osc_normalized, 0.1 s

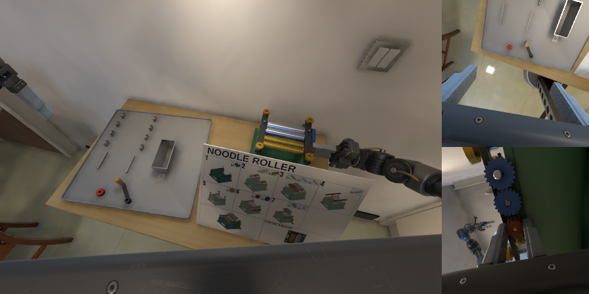R 469 -359 115, 33 94 0, 0 0 -100, 24. L 421 396 397, 0 0 -100, -17 -98 0, 110. Base. Head -3 56. Camera 120 -8 672, 56 -3 -83, -5 -100 0

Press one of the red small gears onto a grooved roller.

[0.000, 0.000, 0.000, 0.000, 0.000, 0.000, 0.99, -0.002, 0.003, 0.003, 0.000, 0.000, 0.000, -1.00, 0.000, 0.000, 0.000, 0.000, 0.000]
